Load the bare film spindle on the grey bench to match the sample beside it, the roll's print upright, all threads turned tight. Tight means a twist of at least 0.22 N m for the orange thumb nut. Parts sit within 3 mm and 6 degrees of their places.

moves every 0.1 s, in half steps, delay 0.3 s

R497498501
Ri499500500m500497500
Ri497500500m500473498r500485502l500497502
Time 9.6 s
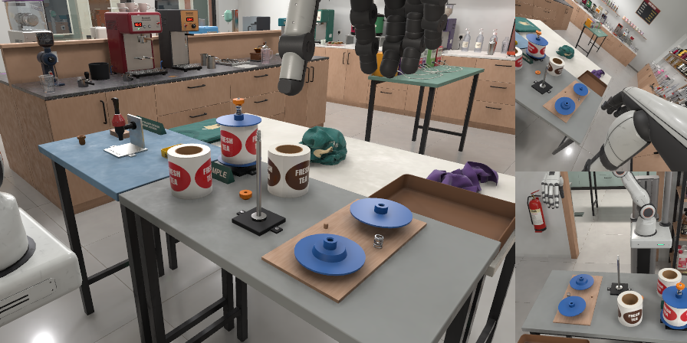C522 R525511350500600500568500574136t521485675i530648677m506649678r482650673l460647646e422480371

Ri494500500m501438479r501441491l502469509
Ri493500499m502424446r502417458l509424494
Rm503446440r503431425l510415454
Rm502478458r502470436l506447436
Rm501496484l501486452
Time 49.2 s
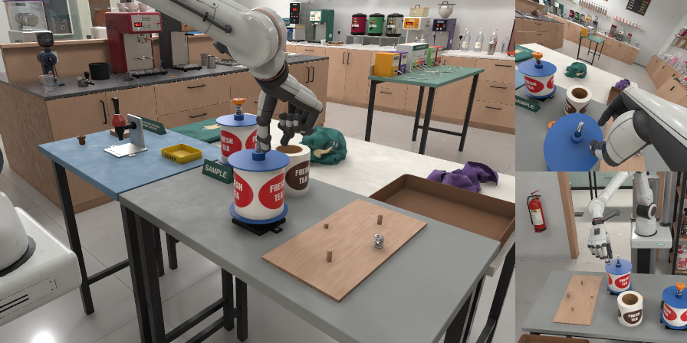C522 R521569459484596522575497566019t522538676i522596678m509560600r486557590l470555581e414473401

R589546461499504497500l500501502
R587550460499504497500m500501502
R585556461499504497500m500501502
R582560464499504497500
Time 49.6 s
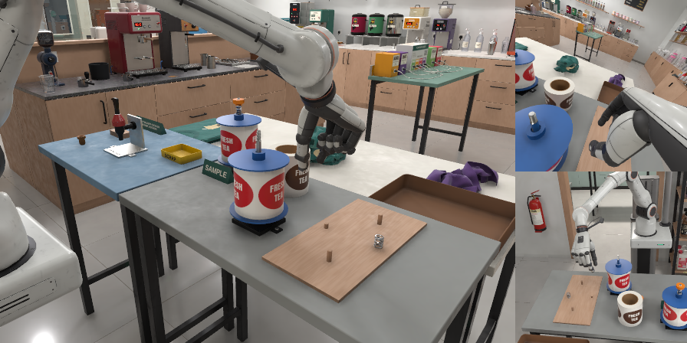C522 R541578450483596521576499565020t521537676i522597678m509561604r486557594l470555584e433483400

R576564466499504497500
R574570467499504497500
R566572471
R558570474499504497500
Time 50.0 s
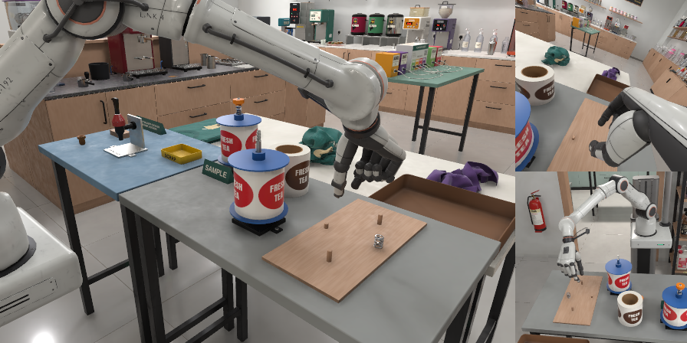C522 R560591441483596520577500563021t521537676i522597678m509562605r486557594l469556585e450499398

R542554482
R525536491
R510516496
hold
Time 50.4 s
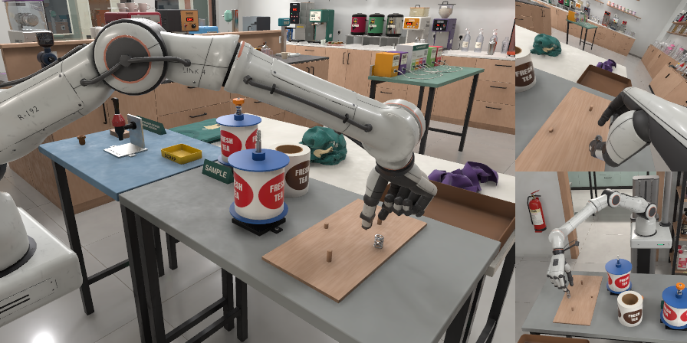C522 R572607436482596520578501562021t521537676i522597678m509562605r486557594l469556585e461517396

hold
hold
hold
hold
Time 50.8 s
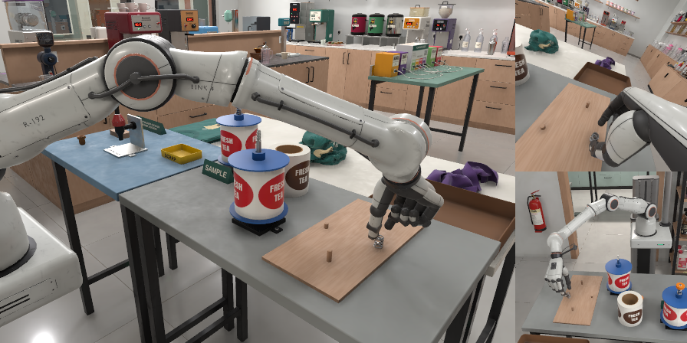C522 R574609435484597520579500562021t521537676i522597678m509562605r486557594l469556585e462519396

R497496501
R497496503
hold
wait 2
R496514498t500505500i499495500
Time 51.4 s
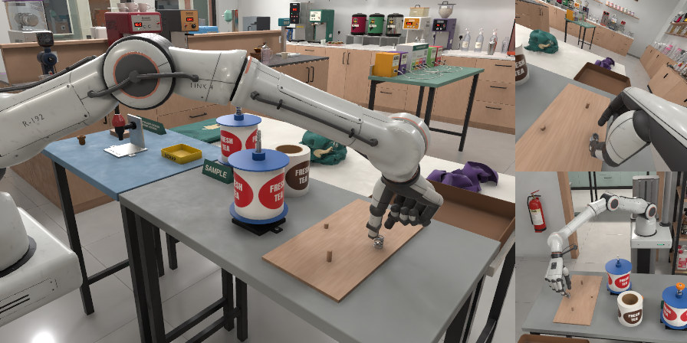C522 R574609435484597520579500562021t521537676i522597678m509562605r486557594l469556585e462518396

R496528498t500510500i500489500
R496534498t500511500i501488500
R497524501t500501500i500497499
R497514501t501504499i501495498m500500498r500500498l501500498
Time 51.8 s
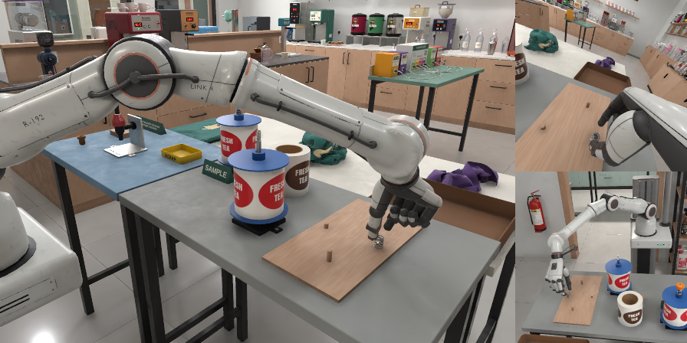C522 R574612435484597520579500562014t521541676i521592678m509562605r486557594l469556585e463520396

Rt501508497i501492497m500499495r500500496l501500496
Rt501512497i502489497r500500496
Rm500500495r500500496l501501496
Rm500500495r500500496l501501496
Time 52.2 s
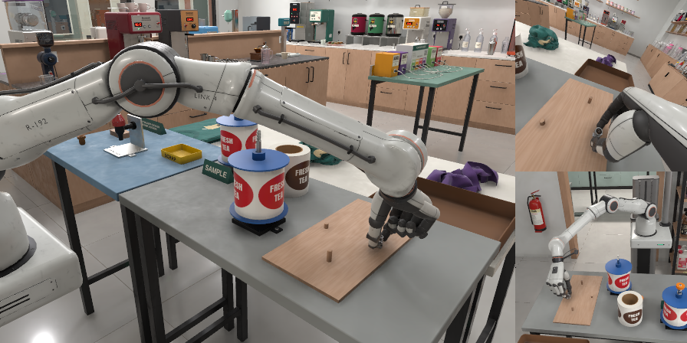C522 R574616435484597520579500562005t522546676i522585677m509562603r486557592l470556583e463521396

Rr500500496
Rm500500496r500501496l500501497
R496484498m500500496r500501496l500501497
R496468500500502500500
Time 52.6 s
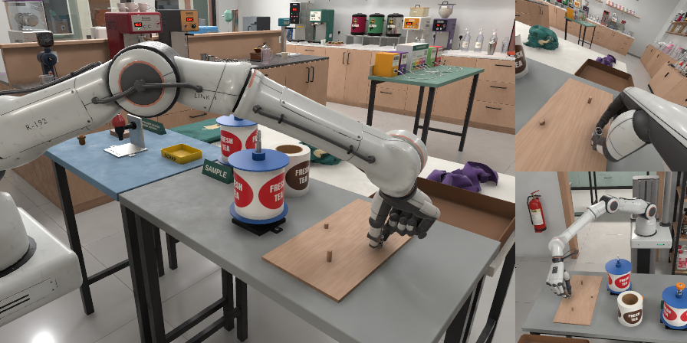C522 R574616435484597520579500562004t522547676i523584677m509561597r486557587l470557578e463521396

R488456504m500500496r499501496l500501497
R474452511500502500500
R463436517500504500500m500501497r499502498l500501498
R450422521500504500500
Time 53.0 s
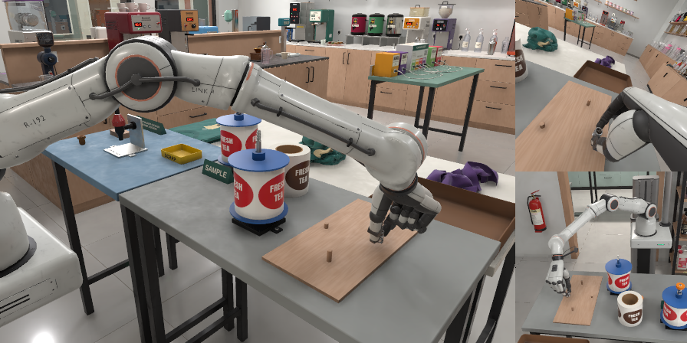C522 R573611436484597520579500561004t522547676i523584677m510562593r486558582l470558574e462517396

R443414524500504500500m500502498r500502499
R439414527499504502500
R439416529499504502500
R436418530499504502500
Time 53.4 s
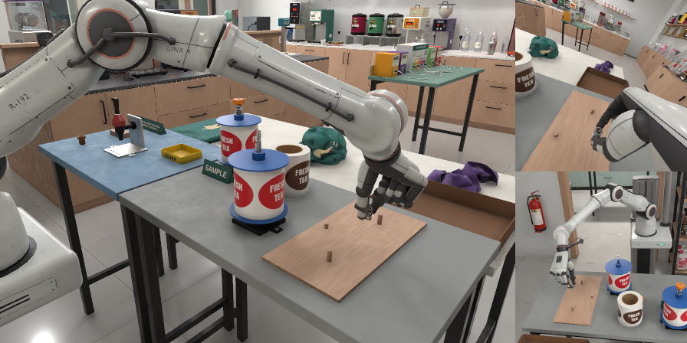C522 R564595440486597522582499558005t522547676i523584677m510563590r486559580l469559573e451500398

R433420531499504502500
R431422532499504502500
R428424533499504502500
R426428535501504503500
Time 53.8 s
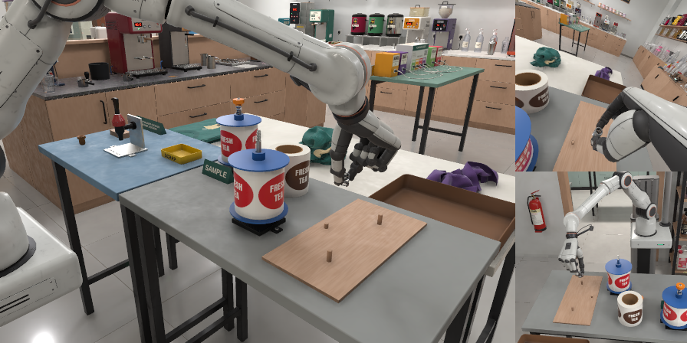C522 R550578447487597522584499554005t522547676i523584677m510564589r486560580l469559572e436485400

R420434537501504503500
R418440536499504502500
R415446539499504502500
R412456542
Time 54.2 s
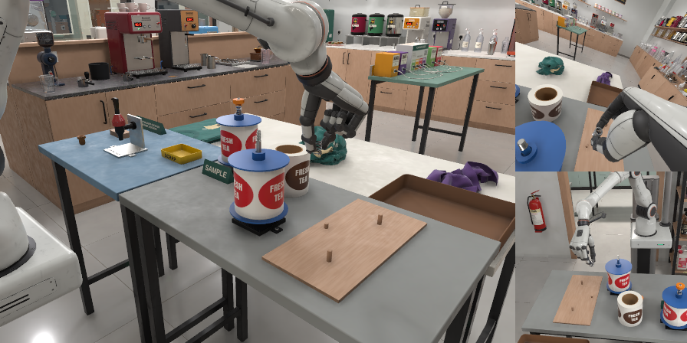C522 R535563454488597523586499551005t522547676i523584677m510564589r486560580l469559572e418475401

R413470540499502502500
R418484538499504502500
R436496530
R458502519
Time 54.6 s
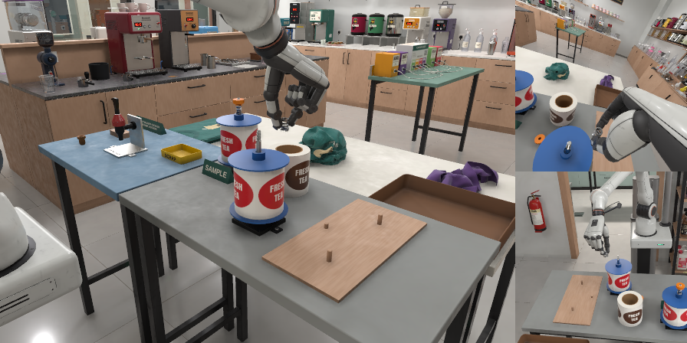C522 R516553463489597523588498548005t522547676i523584677m510564589r486560580l469559572e400469400

R481502510500500504500
hold
hold
hold
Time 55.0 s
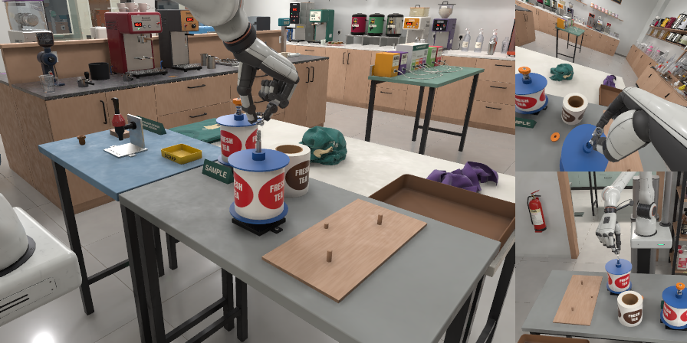C522 R506553468489597523589499546005t522547676i523584677m510564589r486560580l469559572e393467398

hold
hold
hold
R499500497
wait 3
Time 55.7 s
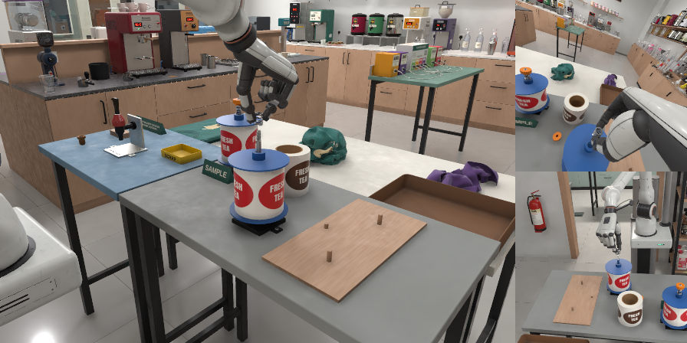C522 R506553468488597523588500547005t522547676i523584677m510564589r486560580l469559572e393468399

R499510497
R498520495
R498530495
R499532497
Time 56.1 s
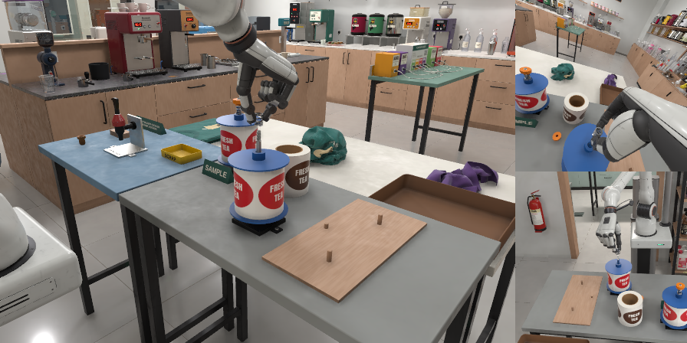C522 R506554468488597523588500547005t522547676i523584677m510564589r486560580l469559572e393468399

R501534498t502509497r500501499
R498534499
R498532499
R498530499
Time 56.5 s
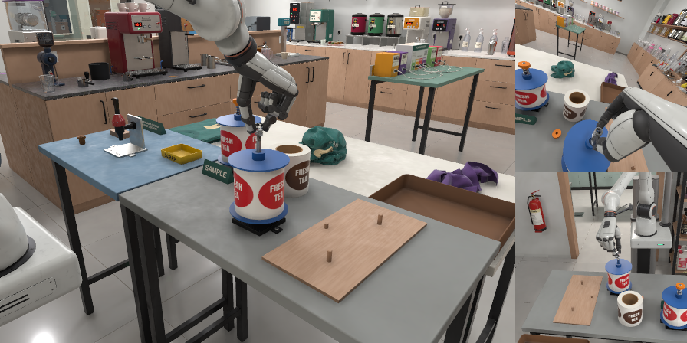C522 R507562467488597523588500547005t522547676i523584677m510564589r486560580l469559572e395468399

R498526499
R499522497
hold
R498502499
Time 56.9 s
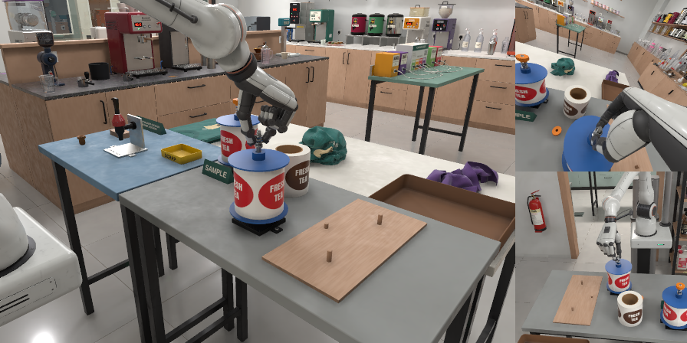C522 R506569467488597523588500547005t522547675i523584677m510564589r486561579l469559572e398468400

hold
hold
R498500499500504500500t501507498i501493498
R498500499500506500500t500502499i500498499
